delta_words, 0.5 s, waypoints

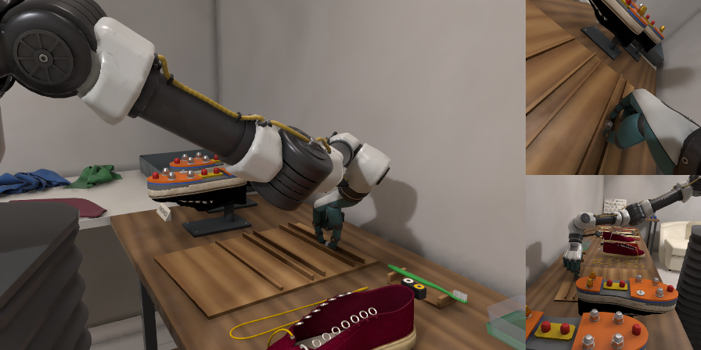R 146 390 953, 0 100 0, -53 -1 85, 13, tips 15 27 124, 15 66 126, 7 44 74, -10 40 66, -21 39 60. Base. Camera 418, 0 24 97, 100 1 0

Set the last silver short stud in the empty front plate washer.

R right 1 down 6 tipaway 0 open 1t500500500i500500500r500500500l500500499 B500500500
